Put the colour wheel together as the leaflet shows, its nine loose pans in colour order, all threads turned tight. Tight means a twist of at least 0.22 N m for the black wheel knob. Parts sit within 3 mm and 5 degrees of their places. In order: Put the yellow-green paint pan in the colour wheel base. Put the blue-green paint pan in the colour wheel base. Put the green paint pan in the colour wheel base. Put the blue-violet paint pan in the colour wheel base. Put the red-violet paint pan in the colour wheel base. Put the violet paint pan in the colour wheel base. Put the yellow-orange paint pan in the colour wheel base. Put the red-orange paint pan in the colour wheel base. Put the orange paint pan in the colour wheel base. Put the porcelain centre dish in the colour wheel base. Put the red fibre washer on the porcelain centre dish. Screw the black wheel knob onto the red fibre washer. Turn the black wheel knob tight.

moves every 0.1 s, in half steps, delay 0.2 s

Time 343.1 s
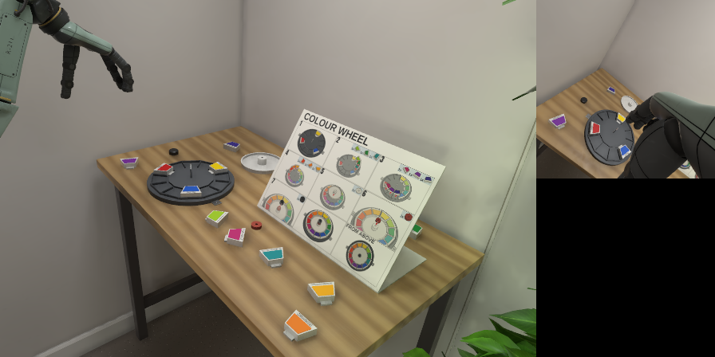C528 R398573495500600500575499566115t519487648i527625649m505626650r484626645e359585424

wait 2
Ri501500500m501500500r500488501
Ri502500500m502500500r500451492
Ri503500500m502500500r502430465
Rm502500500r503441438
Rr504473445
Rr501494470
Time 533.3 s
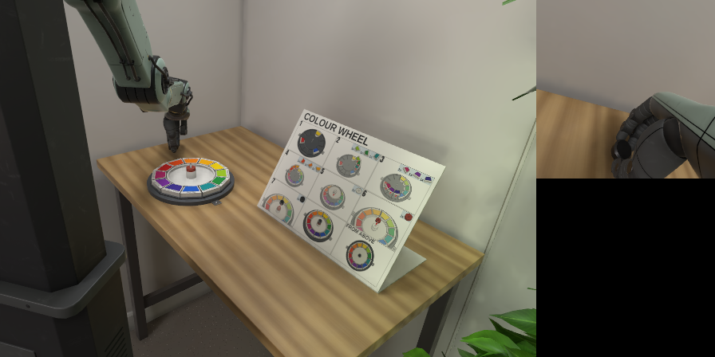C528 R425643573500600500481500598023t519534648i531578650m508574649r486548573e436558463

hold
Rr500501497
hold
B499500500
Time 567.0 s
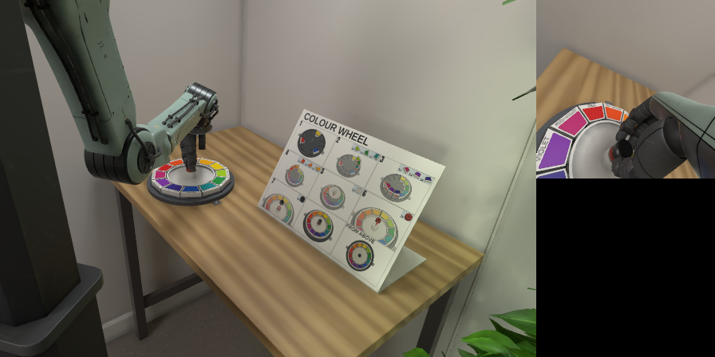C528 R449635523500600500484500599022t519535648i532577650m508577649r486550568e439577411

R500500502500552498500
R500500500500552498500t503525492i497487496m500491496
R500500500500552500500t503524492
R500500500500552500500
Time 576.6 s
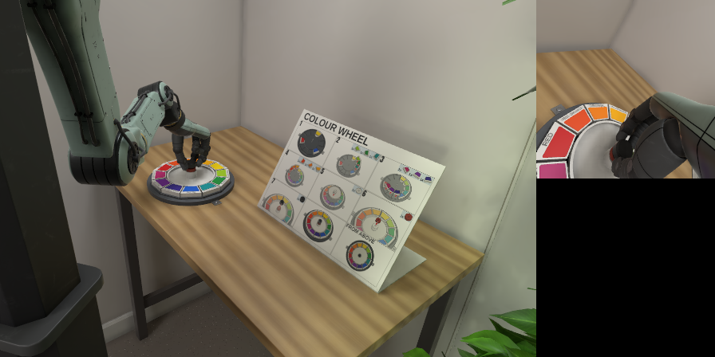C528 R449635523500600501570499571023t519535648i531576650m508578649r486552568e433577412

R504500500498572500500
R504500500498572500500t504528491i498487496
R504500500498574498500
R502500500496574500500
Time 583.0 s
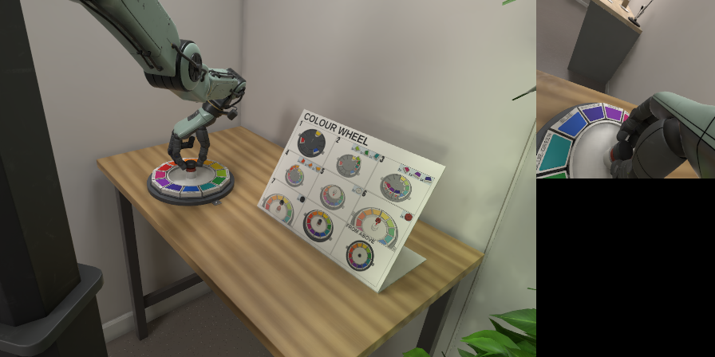C528 R449635523501600499402500480027t519532649i531578650m508579650r487548579e455549457

R500500498502558500500t503520495i499492497m500492497r500501497
R502500500500566500500t504531489i498487495m499487494r500500496
R502500502500572500500t504533488i498486495m499485493
R500500502502574500500i497485495m499483493r500500497
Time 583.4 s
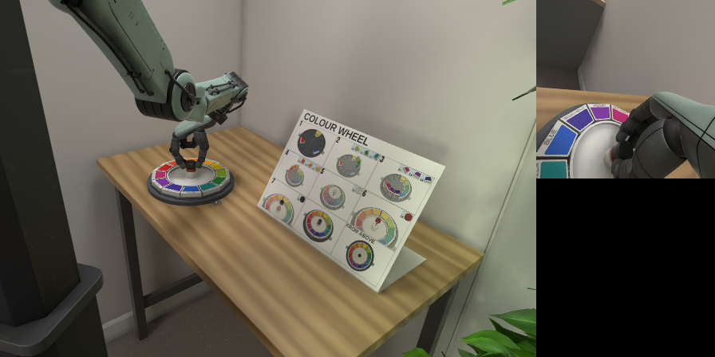C528 R449635523501600499403501523023t519535648i531576650m508578650r487549577e452562442

R500500500502574500500t503531489r500500497
R500500502502572500500r500500497
R500500502502570498500r500501497
R502500502502568498500t503530489m500485494r500501497
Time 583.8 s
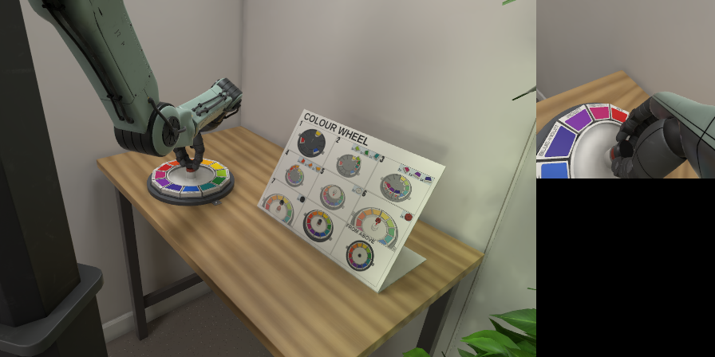C528 R449635523500600499430501571022t520535648i531576650m507578649r487548573e446572425

R502500502502566498500t502529490i498486496r500501497
R502500502502562498500
R502500500500558500500t502528490r500501498
R504500500500554500500m499486494r500501498
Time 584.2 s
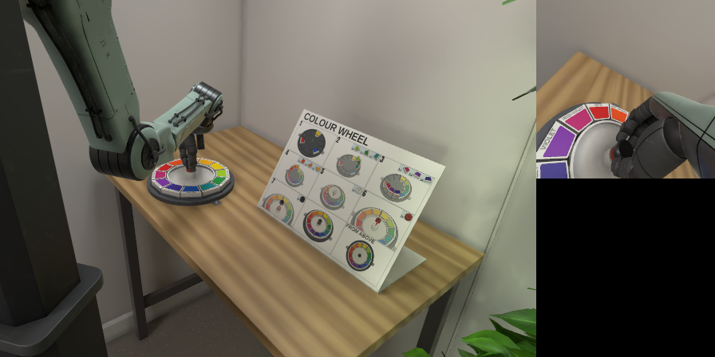C528 R449635523500600500467501595022t520535648i531576650m508578649r487550570e441576415

R504500502500552498500t501527491i498487495r500501498
R504500500500552498500t501526492i498487496r500501499
R504500500500554498500t501526491m500487495
R504500500500554498500
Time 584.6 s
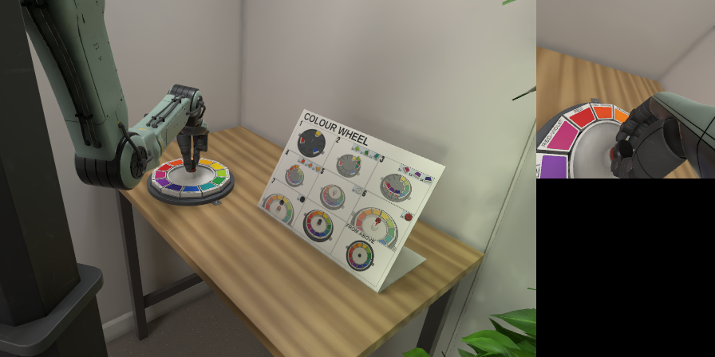C528 R449635523500600500513500599023t520535648i531576650m507578649r486551567e436578408

R504500500500554498500
R504500500500556500500
R504500500498558500500
R504500498498560498500
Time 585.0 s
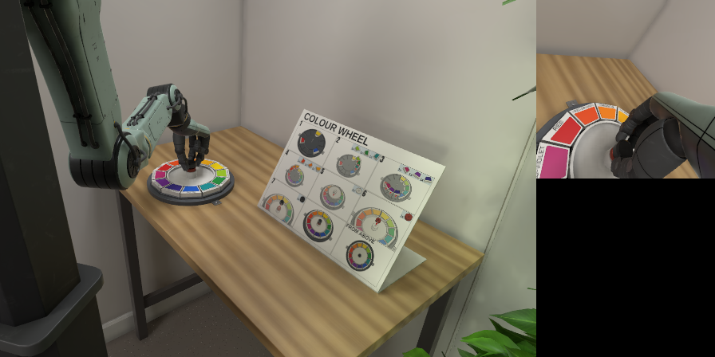C528 R449635523500600501552499585023t520535648i531575650m508578650r486551567e434578409

R504500498498564498500
R504500498498568498500t501526492i498489496
R504500498498570498500
R504500498496574500500
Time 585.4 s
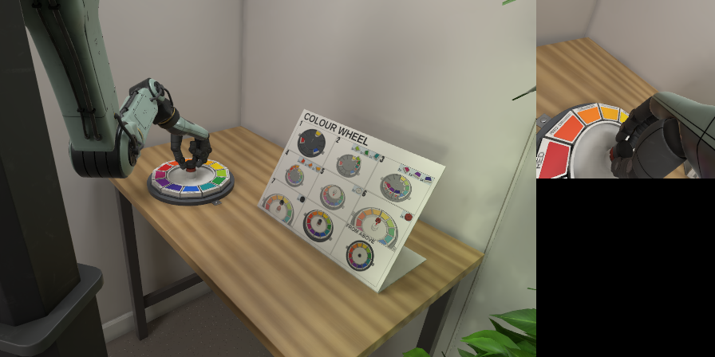C528 R449635524500600501586499551023t520535648i531575650m508578650r486551567e431576418

R504500498496574500500
R504500496496574500500
R504500496496574500500
R504500496496572500500
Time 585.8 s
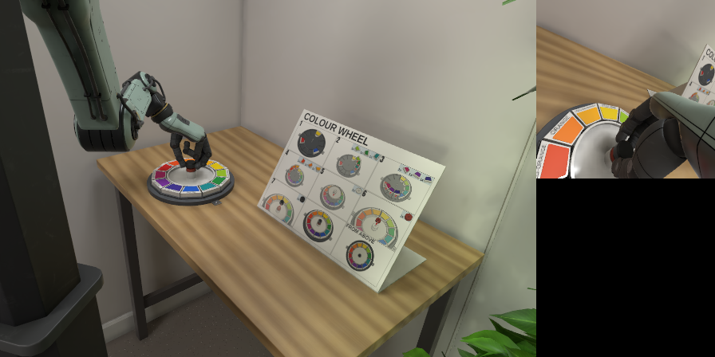C528 R449635524500600501600500498023t519534649i531575649m508577650r486551567e428569434

R502500496496570500500
R502500496496566500500
R502500494496556500500
R502500494496548500500
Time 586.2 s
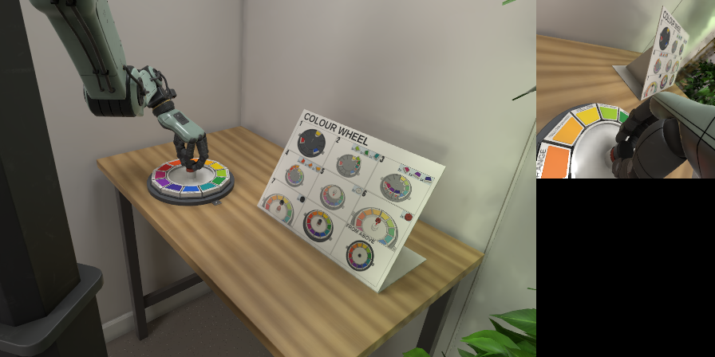C528 R449635524501600501588500453023t518534649i531574649m508578650r486551567e427560448

R500500496496544502500
R500498494496528502500t504527491
hold
Rt504524493i498491498m499488495
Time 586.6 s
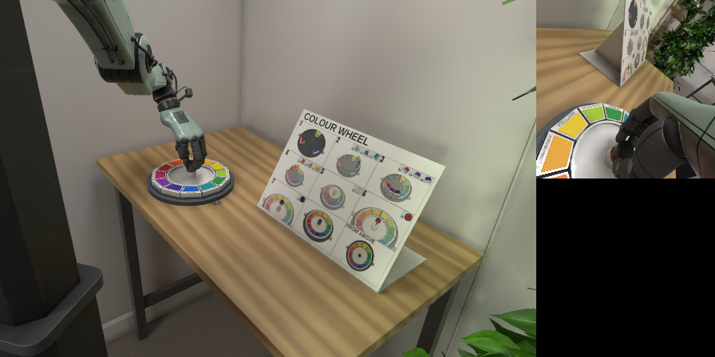C528 R449635524501600501566500425023t518534649i531574649m508578650r486551567e429545464

Rt504527491i498490497m499486494
Rt503521494i498492498m500489496
R500500496498498500500t500507499i500497499m500496499
R500500496498492500500t499500500i500500499m500501500
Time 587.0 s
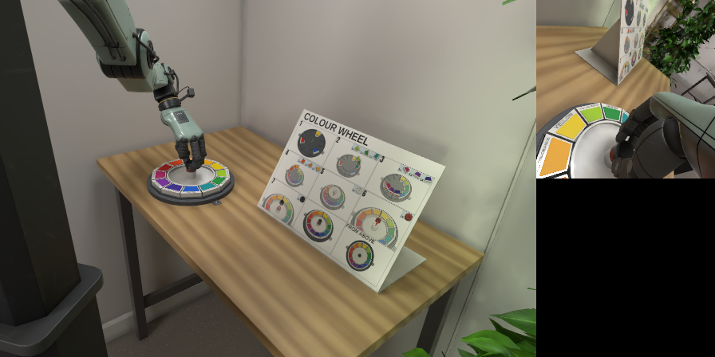C528 R449635524501600500566500425023t519534649i531575650m508578650r486551567e429545464

R500500496498476500500t499500500
R500500496500460500500t499500500i500501500m500501500
R500500496500452500500t499500499i500501500m500501500
R500502496498442500500t499498499i500503500m500503500
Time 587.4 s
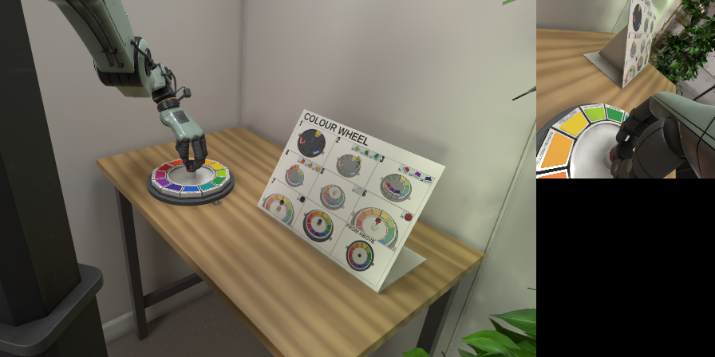C528 R449635524501600500575499434026t519532649i531576649m508579650r486551567e428548461

R500502496498434500500t499496499i500506500m500506500r500499503
R500502496500428500500t500496500i500506501m500504500r500497507
R500500498500424500500t500498500i500505501r500497508
R500500498500422500500t501500500r500499507
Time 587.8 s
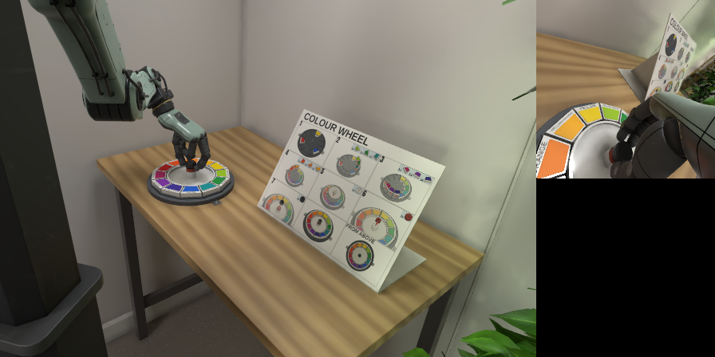C528 R449635523500600499598500481036t518528648i531582650m508584650r487550571e427565441

R500502498502422500500r500500505
R500502498502424500500r500500504
R500500498500424500500
R500500500500428502500
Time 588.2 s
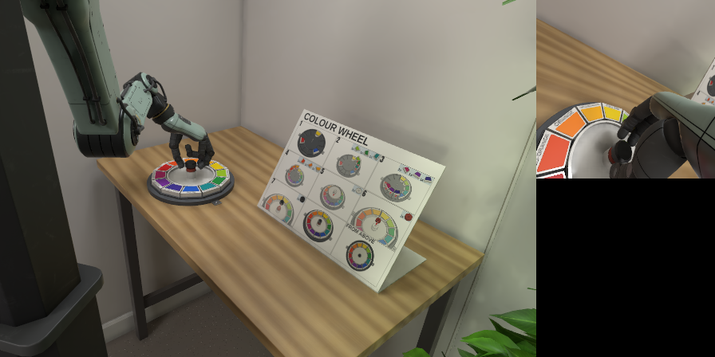C528 R449635523501600499593500538037t519527648i531584650m508584650r487548579e430574422

R500502500502434502500
R500502500502436500500
R500500500502440500500
R500500500500442502500
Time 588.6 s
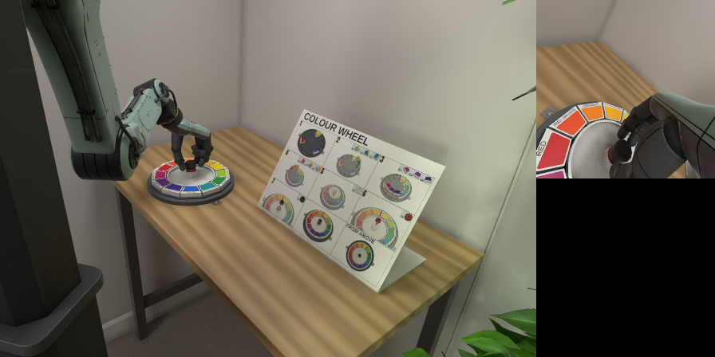C528 R449635523501600499562500579037t519528648i531584650m508584650r487548580e433577411

R500500500500444502500
R500500500502446502500
R500500500500446502500
R500500500500446502500
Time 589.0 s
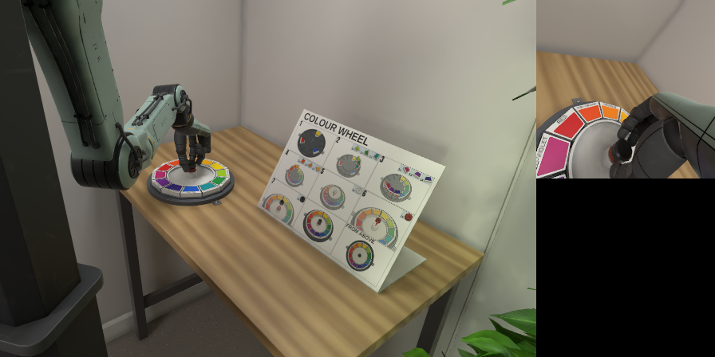C528 R449635523501600499529500596037t519528648i531584650m508584650r487548580e435578408

R500500500500446502500
R502500500500446500500
R502500502500458500500
R500500502500480502500
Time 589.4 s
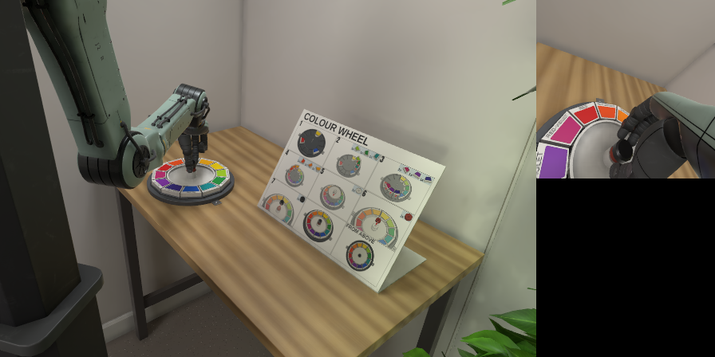C528 R449635523501600500483501598037t519528648i531584650m508584650r487548580e439577411

hold
hold
R500498500500500500500
hold
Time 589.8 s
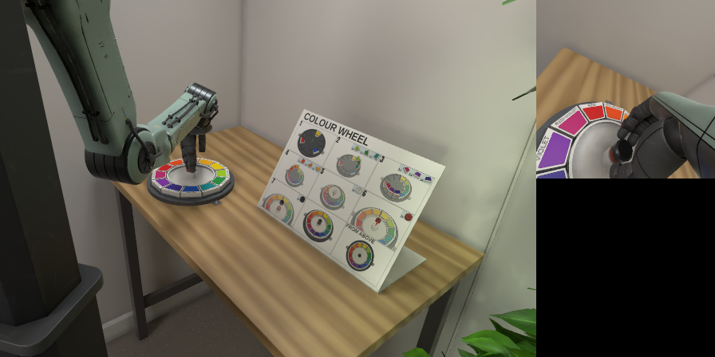C528 R449635523500600500474500597037t519528648i531584650m508584650r487548580e440577412

hold
R500502500500502500500t500503500i499495500m500496500
R500502500500506500500t500506501i499494500m500493500
R500500500500514502500t500509501i500493500m500495500
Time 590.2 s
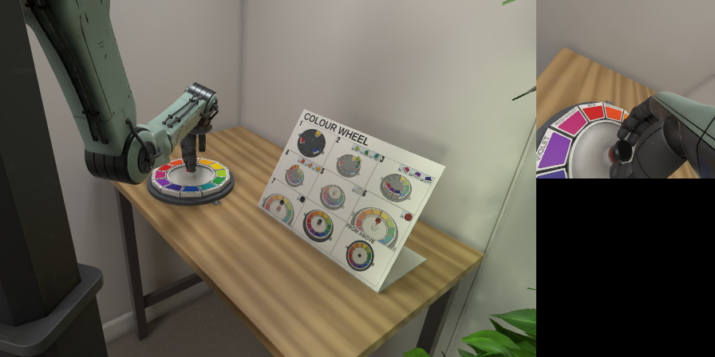C528 R449635523500600500474500597037t519528648i531584650m508584650r487548580e440577412

R500500500500522502500t500504500i500493500m500495500
R500500500500534500500t501506498i500496499m500497499
R500502500500546498500t503518495i498491497m500492497r500501497
R500502500500552498500t504529490i498487495m499487494r500500496
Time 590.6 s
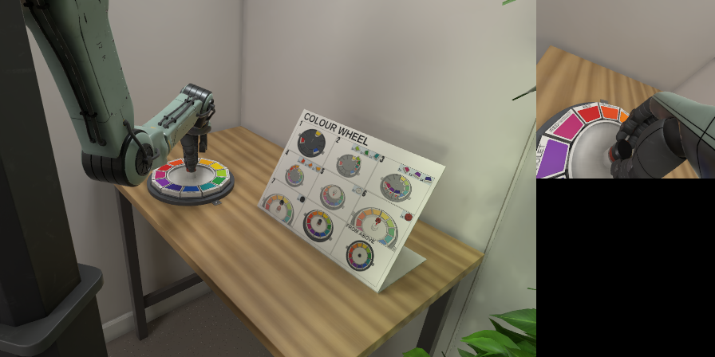C528 R449635523499600500491500600027t519532649i531577651m508578650r487548580e438578410

R500500500500554500500t504532489i498485495m499486494
R500500500500554500500t504532488i498484494r500500497
R500500500500554498500m500486494r500500497
R500500502500556498500r500500497
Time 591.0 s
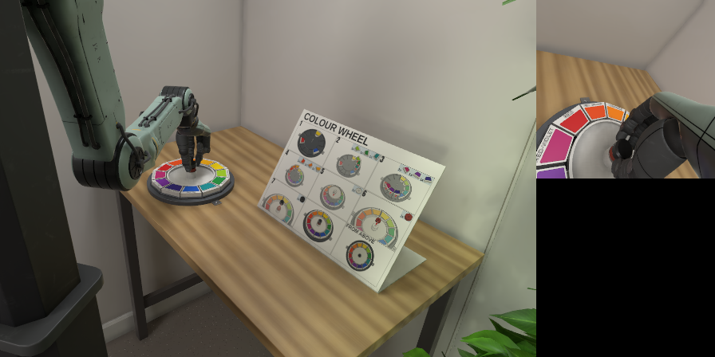C528 R449635523499600500531501595023t519534648i532577650m507577649r487548575e435578408

R500498502500558500500t505531489r500501497
R500498502500560500500i497485495r500501497
R502500502500564500500
R502500502500566500500t505531489r500501497
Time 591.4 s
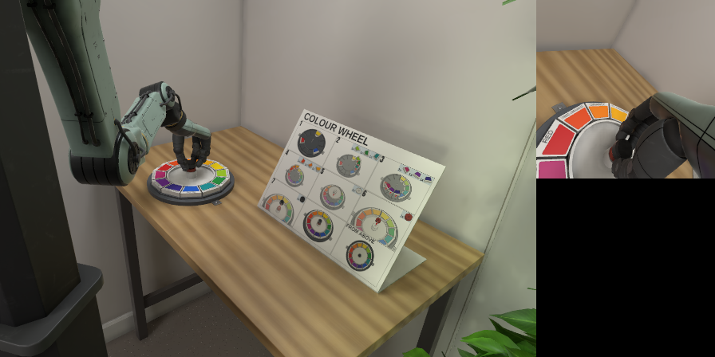C528 R449635523500600500569500573023t519534648i532576650m508577649r487549571e433577412

R502498502498568500500
R502498502498570500500t505530490m499487495r500501498
R502500502498570498500r500501498
R502498502498570500500
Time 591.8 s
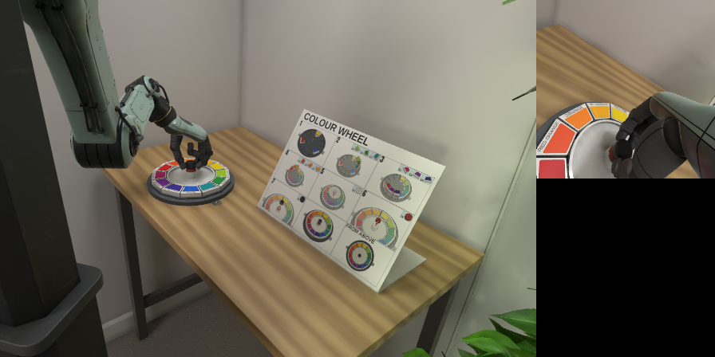C528 R449635523499600501593500536023t519534648i532576650m508576649r486550569e430575420

R502498502498570500500
R504498502498572500500
R504498500498570500500t507529490i497487496m500488495
R504498500498566502500
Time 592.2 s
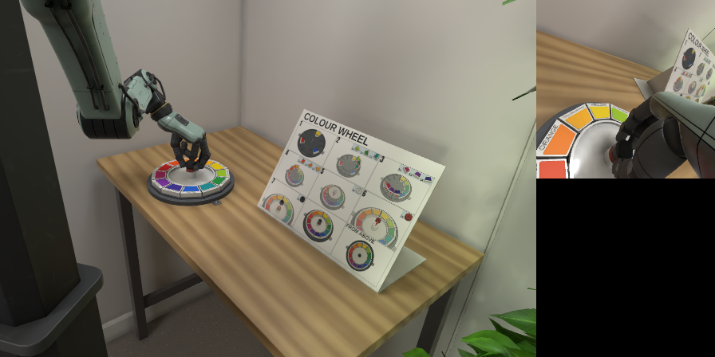C528 R449635523500600501599500483023t517534648i531576649m507577649r486551567e428567437

R504498500498562502500
R504498500498542502500t509528491
Ri498488496
R502498498498504502500
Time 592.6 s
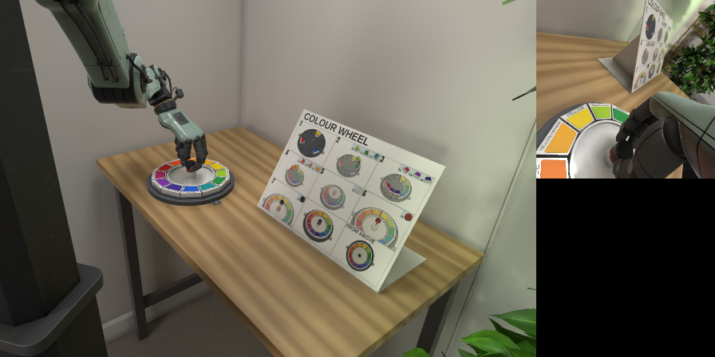C528 R449635524501600501580500440023t517534648i531575650m508577649r486551567e428555454

hold
Rt508524493i498490497m500489496
R502498500498498502500t503510498i499496499m500495499
R502498498500494500500t499500500i500501500m499500500
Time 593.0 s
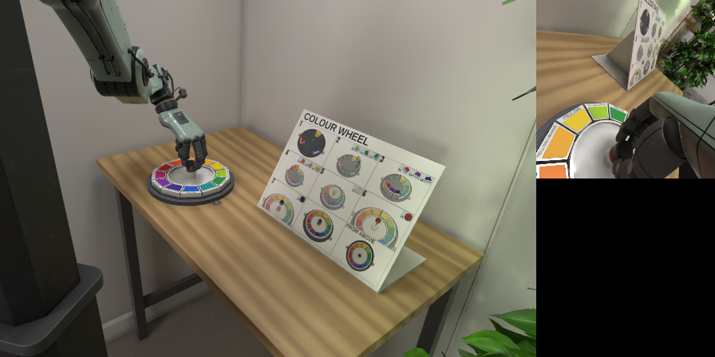C528 R449635523500600500578500438023t517534648i531575650m508577649r486551567e428552457

R502500498500476500500t500499500m500501500
R502500500500454502500i500501500
R502500498500440502500t500501500i500501500m500501500
R500502496500432500500t500500499i500502500m500502500
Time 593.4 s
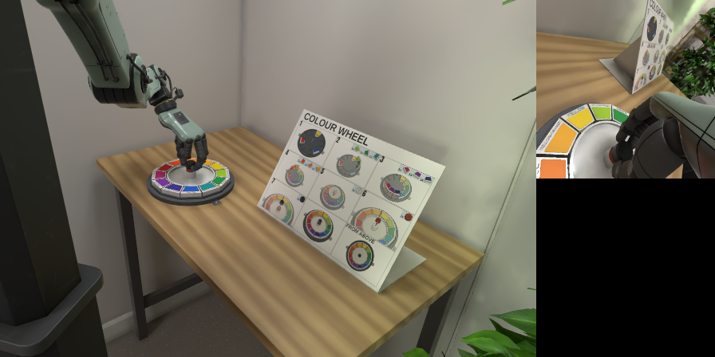C528 R449635524500600500589500454028t517530649i531576650m508578650r486551567e427558451

R500502496500428500500t500497499i500507500m500506500r500499502
R500502498500426500500t501497499m500505500r500499506
R500502500500426500500t502498500r500497508
R500502500502426500500r500498508
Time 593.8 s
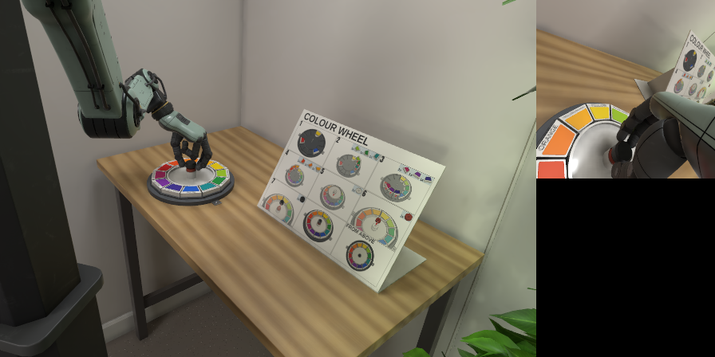C528 R449635523500600499600500505036t518528648i531582650m508583650r487550569e428569433

R500502498502426502500r500499506
R500502498502428502500r500500504
R500500500502430502500
R498502500502436502500
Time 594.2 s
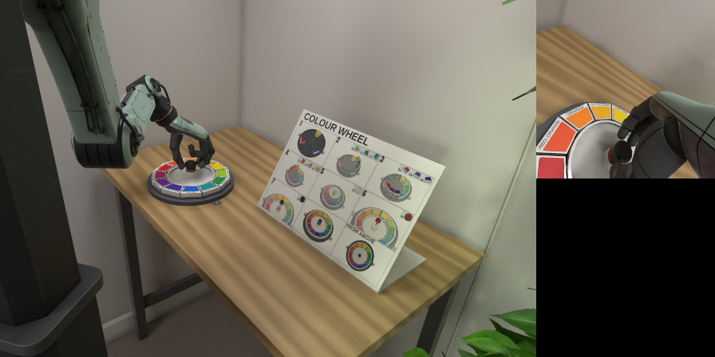C528 R450635523500600499586500551037t519527648i531584650m508584650r487548578e431575420

R500502500502440502500r500500501
R500502500500442500500
R500500500502444500500
R500500498502446502500
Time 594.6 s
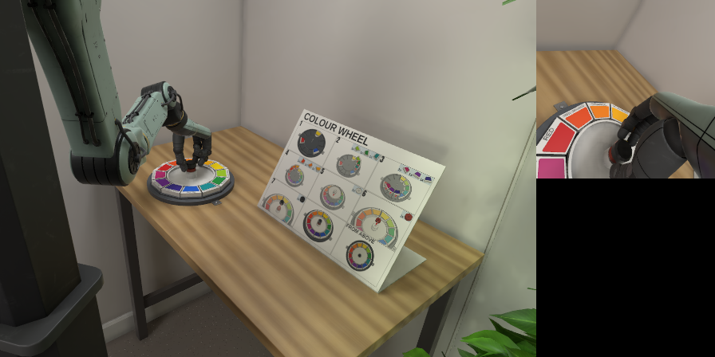C528 R450635523500600499552500585037t519527648i531584650m508584650r487548579e434578410

R500500500500446502500
R500500502500448502500
R500500502500448502500
R500500500500446502500
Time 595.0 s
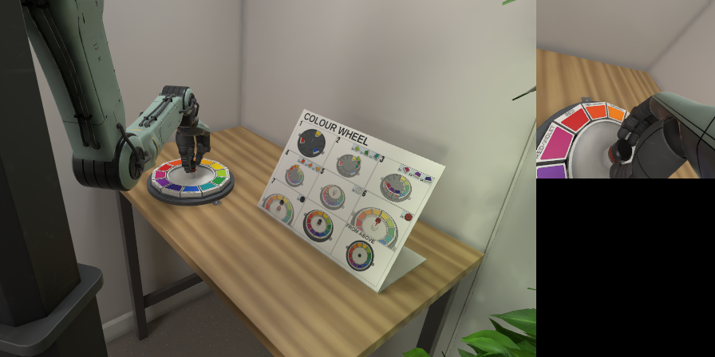C528 R449635523501600500508500600037t519527648i531584650m508584650r487548580e437578408

R500500500500446502500
R500500500500444502500
R500500500500440502500
R500500500500448502500
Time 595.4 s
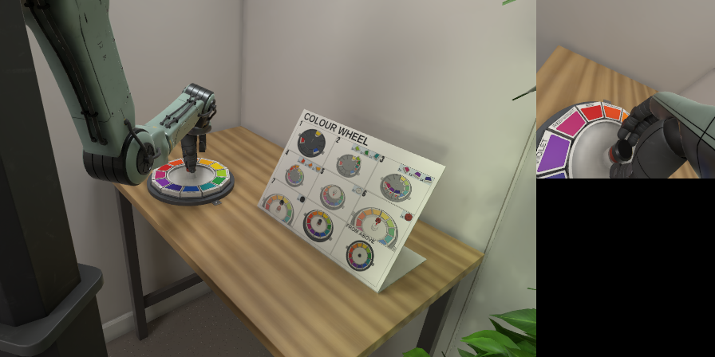C528 R449635523501600500473500596037t519527648i531584650m508584650r487548580e439577412

R500500500498472502500
R500500500498492502500
hold
hold
